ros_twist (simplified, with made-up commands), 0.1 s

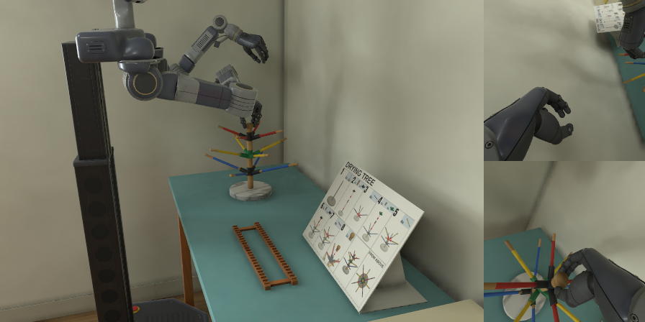R 464 189 302, -1 0 -100, 88 47 -1, 26, tips 16 27 124, 24 67 125, 7 67 125, -10 41 56, -22 41 51. L 564 410 534, 56 16 -82, -53 82 -20, 18, tips 15 -30 124, 24 -64 126, 6 -64 125, -10 -40 66, -21 -39 60. Base. Camera 158 -1484 718, 15 94 -32, 99 -17 -3

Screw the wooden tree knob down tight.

right_twist: {linear: {x: 0.000, y: 0.000, z: 0.000}, angular: {x: 0.06, y: 0.03, z: -1.80}}
right_gripper: {position: 0.011}
right_thumb: {thumb_x: 0.000, thumb_y: 0.000, thumb_z: 0.000}
right_index: {index_x: 0.000, index_y: 0.000, index_z: 0.000}
right_middle: {middle_x: 0.000, middle_y: 0.000, middle_z: 0.000}
right_ring: {ring_x: 0.000, ring_y: 0.000, ring_z: 0.000}
right_little: {little_x: 0.000, little_y: 0.000, little_z: 0.000}
left_twist: {linear: {x: 0.000, y: 0.000, z: 0.000}, angular: {x: 0.00, y: 0.00, z: 0.00}}
left_gripper: {position: 0.019}
left_thumb: {thumb_x: 0.000, thumb_y: 0.000, thumb_z: 0.000}
left_index: {index_x: 0.000, index_y: 0.000, index_z: 0.000}
left_middle: {middle_x: 0.000, middle_y: 0.000, middle_z: 0.000}
left_ring: {ring_x: 0.000, ring_y: 0.000, ring_z: 0.000}
left_little: {little_x: 0.000, little_y: 0.000, little_z: 0.000}
cmd_vel: {linear: {x: 0.000, y: 0.000}, angular: {z: 0.00}}
